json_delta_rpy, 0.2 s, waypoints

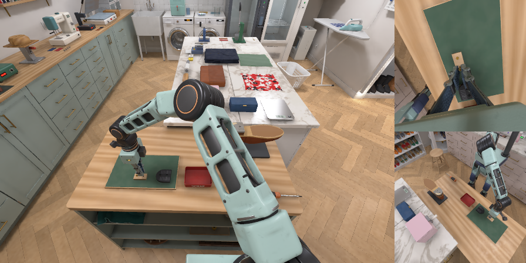R 455 409 65, 1 0 -100, 100 -1 1, 8. Base. Camera 2 136 766, 72 1 -69, 2 -100 0

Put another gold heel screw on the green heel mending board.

{"arm": {"position": {"x": 0.0, "y": -3.0, "z": -7.0}, "grip": 0.00}, "base": {"forward": 0.0, "left": 0.2, "turn_left": 0.0}}
